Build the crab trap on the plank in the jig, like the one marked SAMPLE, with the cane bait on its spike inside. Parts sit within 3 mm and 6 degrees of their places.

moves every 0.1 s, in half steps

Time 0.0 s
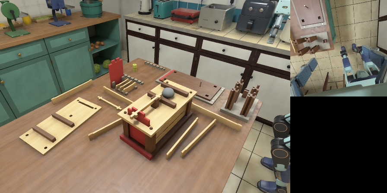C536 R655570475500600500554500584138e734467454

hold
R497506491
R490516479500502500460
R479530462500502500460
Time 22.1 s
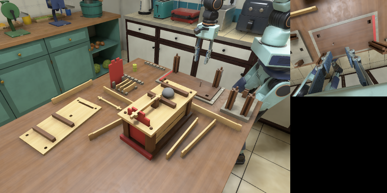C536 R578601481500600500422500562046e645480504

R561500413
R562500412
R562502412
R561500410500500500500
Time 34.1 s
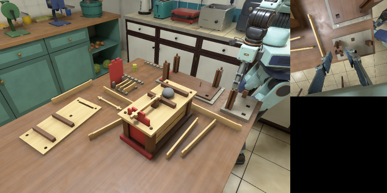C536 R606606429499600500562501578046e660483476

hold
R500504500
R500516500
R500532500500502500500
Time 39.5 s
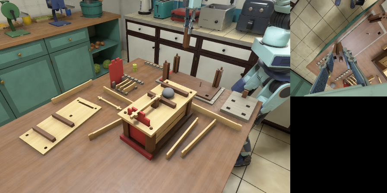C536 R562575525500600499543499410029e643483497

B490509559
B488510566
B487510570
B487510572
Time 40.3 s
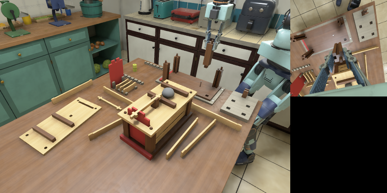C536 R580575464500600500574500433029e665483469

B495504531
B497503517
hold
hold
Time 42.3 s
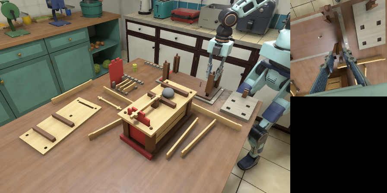C536 R586612456499600500578500438029e660494458

R500504500
R499510499
R499514499
R500514500
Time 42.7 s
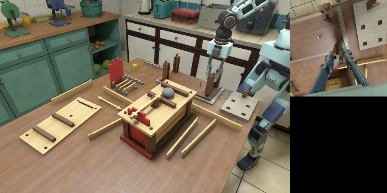C536 R586614456499600500578500438029e660495457

R500516500
R500520500
R500520500
R500516500
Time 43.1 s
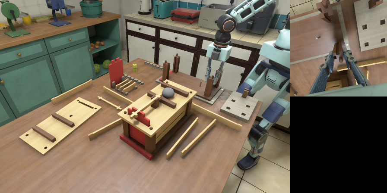C536 R586618456499600500578501438029e658496457

R500510500
hold
hold
R500506500500500500513
hold
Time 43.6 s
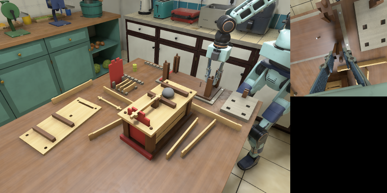C536 R586618456499600500578500438030e658497457

hold
hold
R500498500
hold
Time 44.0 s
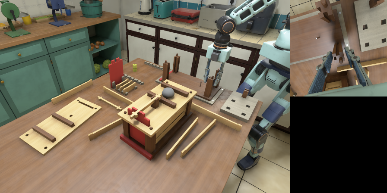C536 R586619456499600500578500438043e658497456

hold
hold
R500482500
R500462500
R500440500
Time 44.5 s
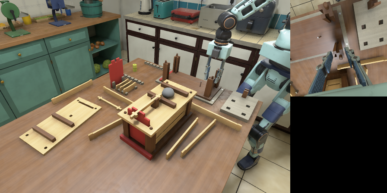C536 R586613456499600500578501438043e659495457

R500430494501498499487
R503440472501482499500
R508462448501462499500
R511496437501448499500
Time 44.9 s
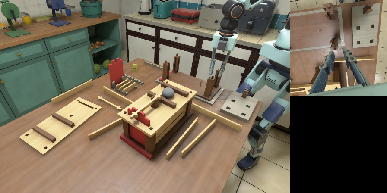C536 R587602448499600500589501454030e664491459

R509520432500440500500
R509538435500438500500
R509544438500438500500
R509546438499436499500
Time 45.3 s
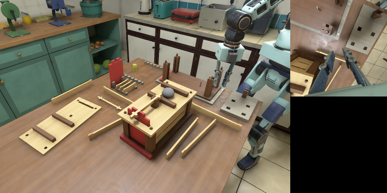C536 R589611434500600501600500500030e662495455

R508544442499438501500
R508544439499438501500
R509546438500436500500
R509548438500440500500
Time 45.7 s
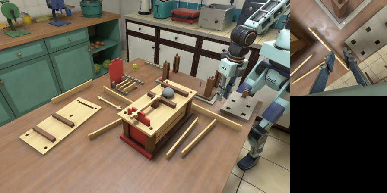C536 R590621420500600501588500547030e658502451

R509548438497442500500
R508542442497454500500
R506536452499466501500
R505526465499476501500
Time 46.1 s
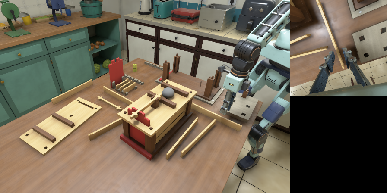C536 R592629409499600501569500572030e655510447

R505516476499486501500
R503508489500494500500
hold
hold
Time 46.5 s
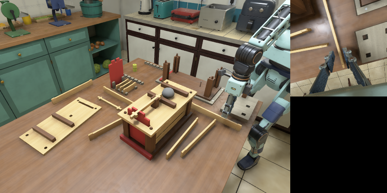C536 R592631406499600501566500576030e655512445

R499500501
R499502501
R500514500497500500500
R500528500
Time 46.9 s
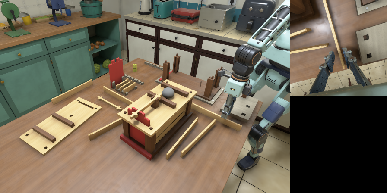C536 R592633407499600499566501575030e654512445

R499538501
R500540500
R501534501
R500524500
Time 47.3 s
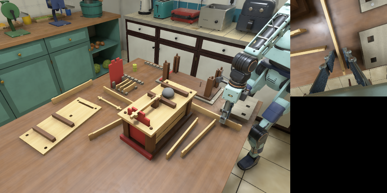C536 R592641407499600499566501575030e652517444

R500514500
R500504500
hold
R500500500500500500470
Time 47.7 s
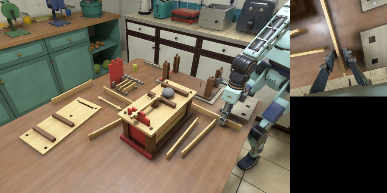C536 R592642407499600499566501575030e652518444

R500500500
hold
hold
hold
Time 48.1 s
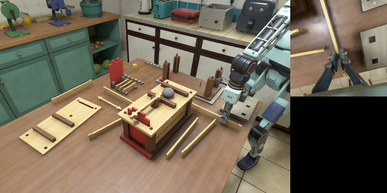C536 R592642407499600499566501575007e652518444

hold
hold
hold
R500484500
R500468503
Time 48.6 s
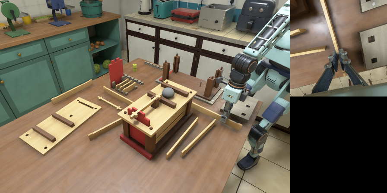C536 R592640407499600499566501575007e652517444

R500454508
R498446516
R497434534
R496426557
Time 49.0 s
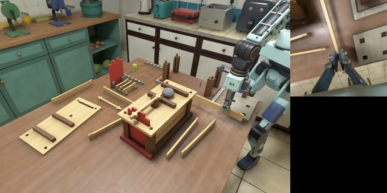C536 R592627412499600499566502575007e655508448

R495424572
R495426578501498499500
R495430581
R495434583
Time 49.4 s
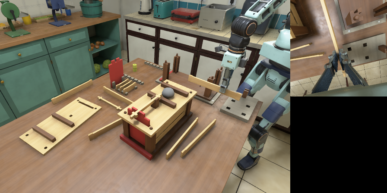C536 R591611430499600499565502576007e658494459

R493442590501498499500
R493450593e515462544
R490460599
R493470602501498499500
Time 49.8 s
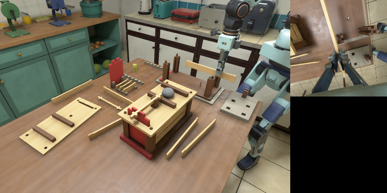C536 R590601451499600499564502577007e662485470

R493482605
R491488606
R491494609500498500500
R493496607
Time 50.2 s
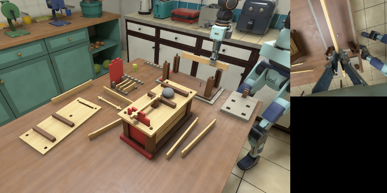C536 R588599474499600498563502578007e662481481

R492498603
R493502593
R495518566
R498532538
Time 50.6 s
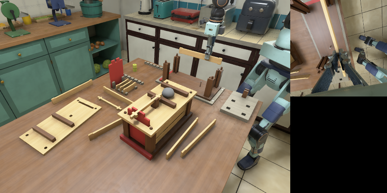C536 R587601492500600498563502578007e660480488

R500534514
R499526504
R500512500
hold
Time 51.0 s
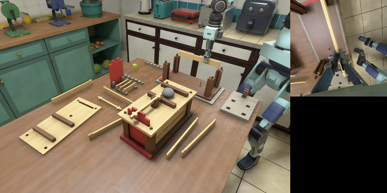C536 R587606493500600499563501578007e657482488

hold
R500500500
R500502500
R500506500
R500512500500498500500
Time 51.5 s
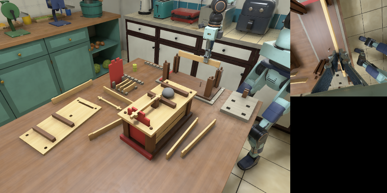C536 R587606493499600499563501578007e657482488

R500516500
R500516500
R501520501
R501528501
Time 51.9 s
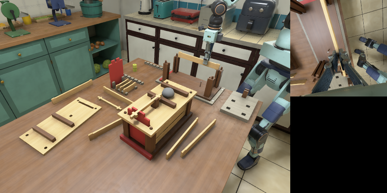C536 R587609493499600499562501578007e655483487

R499540501
R500550500
R500556500
R500558500
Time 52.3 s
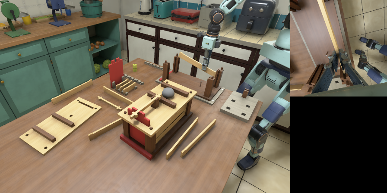C536 R587620493499600500562501578007e649488486

R500556500
R501556499
R500552500
R500544500
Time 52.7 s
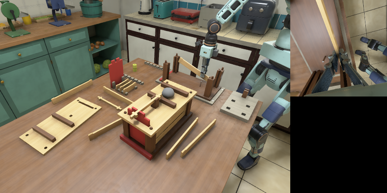C536 R587632493500600499562501578007e642494486

R500534500
R499528501
R499528501
hold
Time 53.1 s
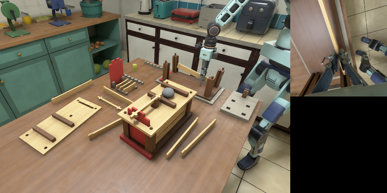C536 R587634493499600498562502578007e641496486

hold
hold
R499506501
R499488501
R499470501
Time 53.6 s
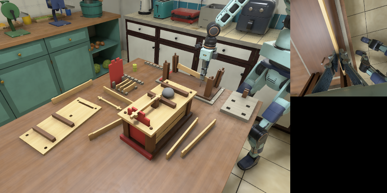C536 R587634493500600499562501578007e641495486

R499452501
R499448501
R499450501
R500452500
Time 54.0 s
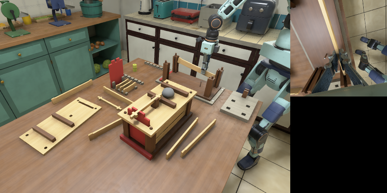C536 R587624493499600499562501578007e647489487

R500454500
R500454500
R500454500
R500454500
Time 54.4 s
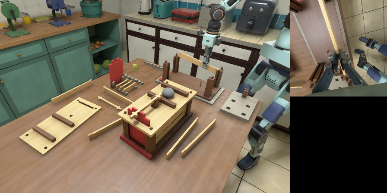C536 R587613493499600499562501578007e653485487

R499460499
R499468499
R500478500
R500488500
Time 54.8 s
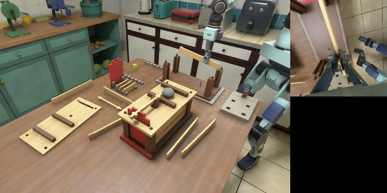C536 R587606493499600499562501578007e656482488

hold
hold
hold
R500504503496500493500
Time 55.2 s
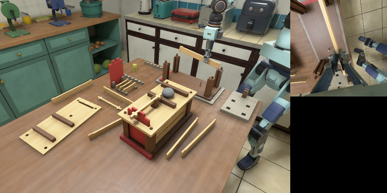C536 R587606493500600499562501578007e657482488

R499506504492502486500
R496506504487502484500
R497504503489500486500
hold
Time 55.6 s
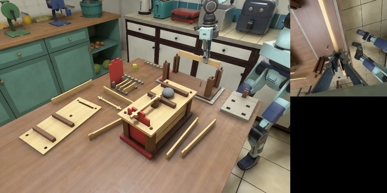C536 R587607494510599491563500578007e650486491

R500500500499500499500
R501500499
hold
hold
R500504500
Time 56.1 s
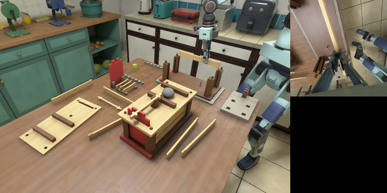C536 R587607494511599491563500578007e650486491

R501508499
R501512499
R499516499
R500522500
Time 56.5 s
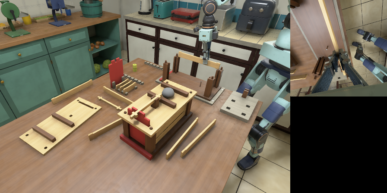C536 R587609493511599491563500578007e648487491

R500526500
R500536500
R500550500
R499556501
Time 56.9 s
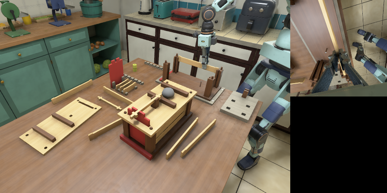C536 R587618493511599491563500578007e644491490

R500554500499500501500
R500554500
R500556500
R500550500
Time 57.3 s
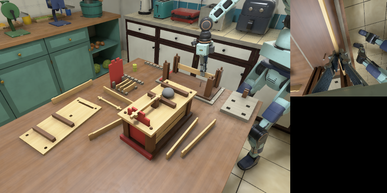C536 R587629493511599490563501578007e638497491

R500544500
R500532500
R500522500
R500510500
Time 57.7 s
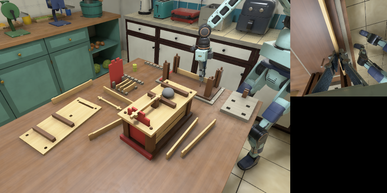C536 R587637493511599490563501578007e635501491

hold
hold
R500506500500500500514
hold
hold
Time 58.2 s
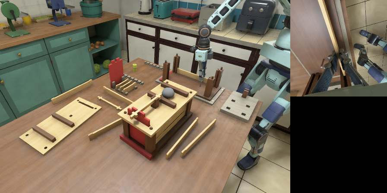C536 R587638493511599490563501578014e635501491

R500500500
hold
hold
hold
hold
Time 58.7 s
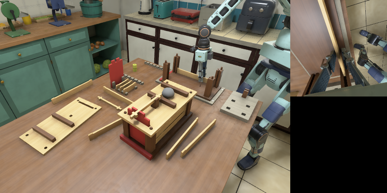C536 R587638493511599490563501578021e635501491

R500480500
R500458497e520478489
R499436487500498500500e531468483
R496424473501494501509e540462484
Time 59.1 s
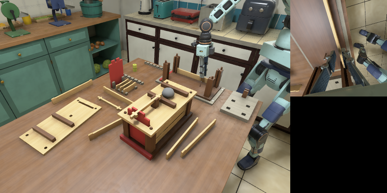C536 R586628491510599490562501579021e639497489

R492420455503488503500
R490420435504482504500
R487424423506476506500
R486430419506472506500
